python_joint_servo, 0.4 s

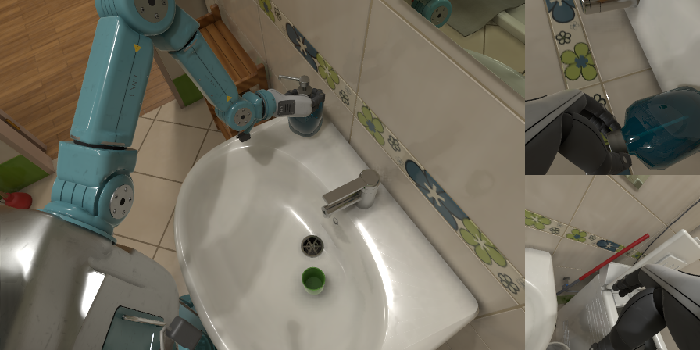R joints 123 8 -79 97 -99 100 -93, 433 31 1245, 0 0 -100, 100 0 0, 96, tips 15 -12 123, 21 106 124, 4 106 125. L joints 5 123 -65 123 -19 -57 91, 284 678 1008, 3 86 -51, -100 2 -3, 31, tips 14 -21 124, 22 -67 125, 4 -68 125. Torso joints 337. Camera 440 112 1712, -24 41 -88, 95 29 -13
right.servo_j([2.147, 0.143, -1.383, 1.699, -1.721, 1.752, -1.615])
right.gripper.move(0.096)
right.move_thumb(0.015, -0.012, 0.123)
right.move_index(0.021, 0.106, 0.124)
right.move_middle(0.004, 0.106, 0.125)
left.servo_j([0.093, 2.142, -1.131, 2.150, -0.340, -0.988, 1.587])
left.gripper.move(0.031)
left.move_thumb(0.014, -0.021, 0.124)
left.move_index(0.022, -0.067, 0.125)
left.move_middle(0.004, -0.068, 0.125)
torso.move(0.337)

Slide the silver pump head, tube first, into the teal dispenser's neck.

right.servo_j([2.148, 0.141, -1.383, 1.694, -1.721, 1.752, -1.617])
left.servo_j([0.200, 2.144, -1.435, 1.935, -1.275, -0.883, 2.096])
left.gripper.move(0.016)
left.move_thumb(0.019, -0.051, 0.115)
left.move_index(0.021, -0.048, 0.119)
left.move_middle(0.004, -0.059, 0.122)
